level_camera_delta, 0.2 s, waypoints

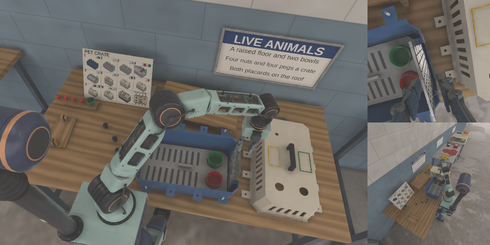R 315 904 527, 0 100 0, 99 0 -14, 33. Base. Camera 1192, 4 81 58, 100 -5 0

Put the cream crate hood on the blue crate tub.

R500500500500500500500 B500483500
